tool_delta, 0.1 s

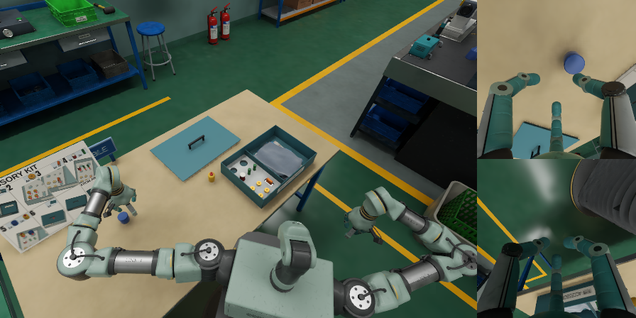R 501 913 408, 0 100 0, -97 0 24, 27, tips 0 -21 146, 19 11 147, -19 11 147. L -419 963 513, 2 100 4, -96 3 -29, 60, tips 0 38 147, 33 -19 147, -33 -19 147. Base. Camera 1062, 4 77 64, 100 -5 0

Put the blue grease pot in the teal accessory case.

R500500500500500500500t500500500i500500500m500500500 L504533518500500496499t500500500i500500500m500500500 B500500500
